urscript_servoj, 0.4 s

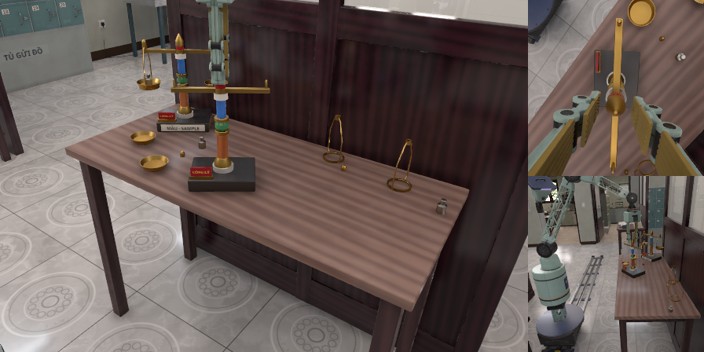R joints 9 26 94 0 61 -120, 778 -116 1070, 0 0 -100, 93 36 0, 48. Torso joints 11. Base. Camera -106 -638 1365, 79 35 -50, 42 -91 2
servoj([0.1545, 0.4578, 1.6321, 0.0020, 1.0565, -2.0926])
rq_move(185)
set_torso([0.011])
set_base([0.000, 0.000, 0.0000])

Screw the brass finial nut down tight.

servoj([0.1549, 0.4576, 1.6350, 0.0025, 1.0515, -2.0930])
rq_move(223)
set_base([0.000, 0.000, -0.0002])
